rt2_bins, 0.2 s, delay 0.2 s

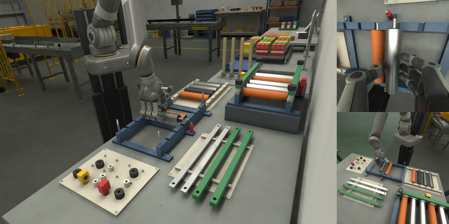R 488 104 93, -10 24 -97, 50 -83 -26, 33, tips 0 -28 175, 30 27 178, 0 28 178, -30 28 178. Base. Camera 1299 -231 538, -81 38 -45, 46 89 -8

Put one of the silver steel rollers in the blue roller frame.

0 127 127 125 128 128 128 225 128 128 128 128 128 128 128 128 128 128 128 128 128 128 128
